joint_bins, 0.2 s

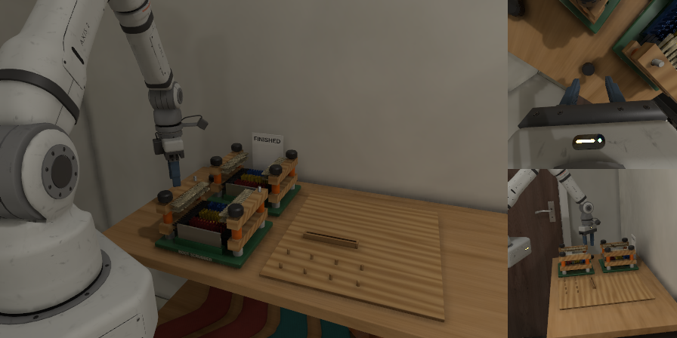R joints -36 41 107 0 33 63, 479 309 89, 0 0 -100, -44 -90 0, 48. Torso joints 535. Camera -41 -498 491, 66 65 -38, 69 -72 -2

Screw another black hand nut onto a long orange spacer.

127 142 121 127 121 102 112 128
